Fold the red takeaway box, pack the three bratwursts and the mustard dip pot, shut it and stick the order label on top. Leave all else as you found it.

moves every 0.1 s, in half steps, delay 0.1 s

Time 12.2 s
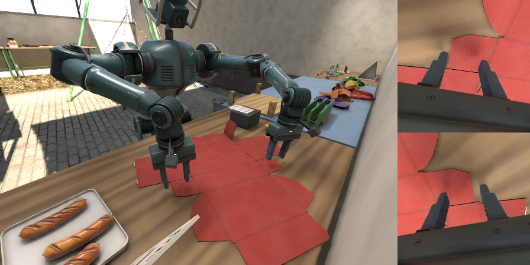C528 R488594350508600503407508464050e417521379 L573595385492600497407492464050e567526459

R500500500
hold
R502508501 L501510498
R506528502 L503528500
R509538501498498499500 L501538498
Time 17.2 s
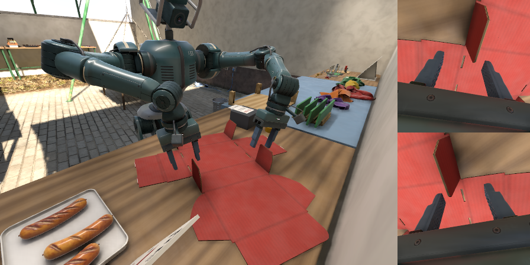C528 R491587365520598507409521464067e412518380 L561588394481598492409480464066e576519469

R392526526494500518538 L561524589506500485540
R392530526497500515500 L561530589507500487500e536490566
R404526524496500512500 L557528581507500487500e528488560
R439516515497500508500 L535516550
R478506506 L513506519
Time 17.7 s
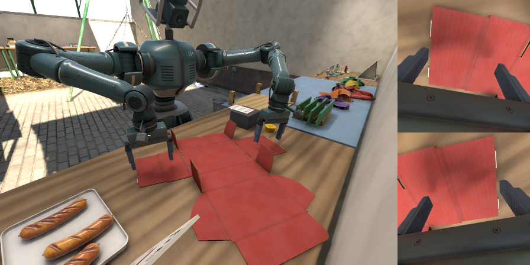C528 R465594372506600502407507464110e392518385 L576594416494600497407494463110e586515487

R498502499
hold
R500502500 L498502499
R503518502 L497520500501500498500
R506536502500498503500 L494536501
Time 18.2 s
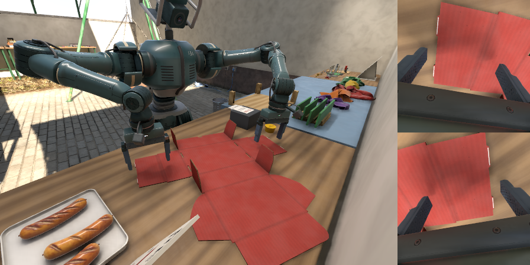C528 R464594372506600502407506464110e390519386 L577595417494600498407494463110e587515489

R506534502 L493534500501500498500
R506518502 L494520498
R506506502 L494506498
R509504504 L492502497
R514504505 L489502495
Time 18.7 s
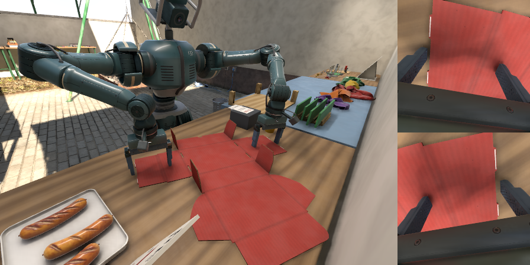C528 R465600372503600502407504463110e393520384 L575601417496600498407495463110e587518486

R515502506 L489500495
R511498505 L492494497
R509488504 L494486498
R509476504 L492476497
R511466505e498484503 L488468496
